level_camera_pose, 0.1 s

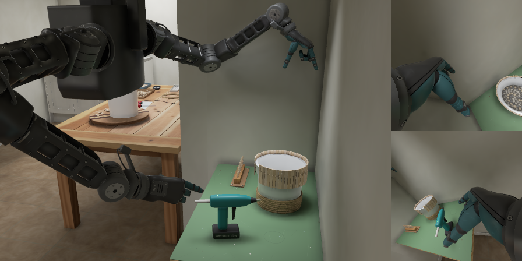R -51 463 906, 24 52 82, 96 1 -29, 72, tips 15 -12 123, 15 106 124, 6 43 75, -10 40 66. L 404 220 1443, -1 100 4, -93 -2 36, 72, tips 15 12 123, 16 -105 124, 6 -43 75, -10 -40 66. Camera 735, 0 31 95, 100 2 0
R487616477524552582596501471072t500500500i500500500m500500500r500500500 L601555611499600504407498536072t500500500i500500500m500500500r500500500

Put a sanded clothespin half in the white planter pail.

R487616477524552582596501471071 L597566604499600505410497543071
